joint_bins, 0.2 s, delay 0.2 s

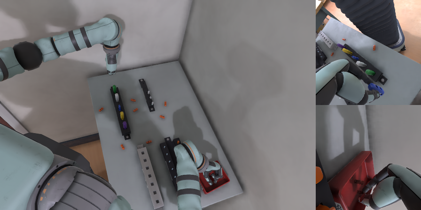R joints 0 55 -11 110 43 -122 92, 332 -536 24, -42 -45 -79, 73 -68 0, 0, tips 13 30 104, 13 48 105, 6 37 61. L joints 75 12 -41 52 107 -125 -57, 560 28 119, 35 24 -91, 75 51 42, 5, tips 13 -27 105, 13 -51 105, 5 -38 53. Torso joints 238. Base. Camera 40 -359 865, 51 15 -85, 41 -91 9

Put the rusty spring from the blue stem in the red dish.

127 130 133 134 135 120 129 16 128 126 128 128 130 128 128 128 128 128 128 128 128 128 128 128 0 128 128 128 128 128 128 128 128 128 128 128 128 128
